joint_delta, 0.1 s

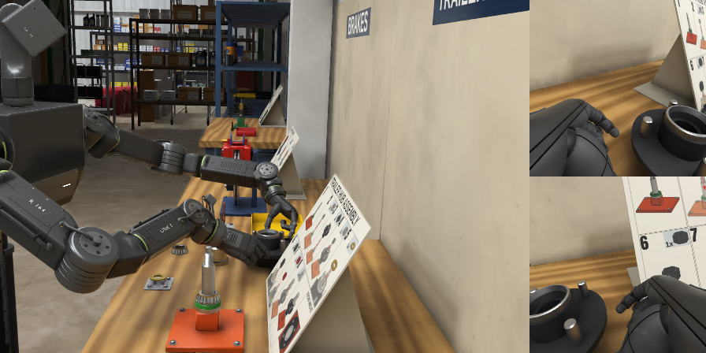R joints 55 4 -79 87 10 -56 117, 535 196 894, 14 73 -67, 98 -18 0, 37, tips 13 5 105, 13 73 105, 5 37 62, -9 34 56, -18 32 50. L joints 42 60 -42 64 122 -60 -16, 560 371 898, -13 -70 -70, -99 17 1, 37, tips 12 -6 105, 12 -73 106, 5 -36 63, -8 -34 56, -18 -33 50. Torso joints 709. Base. Camera 872 -1096 1368, -23 95 -21, 97 24 2

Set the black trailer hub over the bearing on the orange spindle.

R496496500497491498505499t500500500i500500500m500500499l500500500 L511463507444515469464499t500500500i500500500m500500499r500500500l500500500 B500500500
